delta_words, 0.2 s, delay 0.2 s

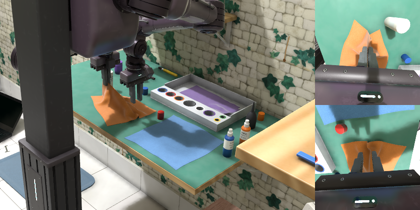R -41 768 1465, 5 100 5, -75 6 -66, 21. L -166 773 1605, 5 100 4, 75 -6 66, 2. Base. Camera 852, 2 48 88, 100 -5 0

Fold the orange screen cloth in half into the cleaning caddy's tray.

R left 14 down 25 away 2 tipnear 2 cw 1 tipleft 2 open 34 L left 7 down 33 away 5 tipnear 2 cw 2 tipleft 2 close 2
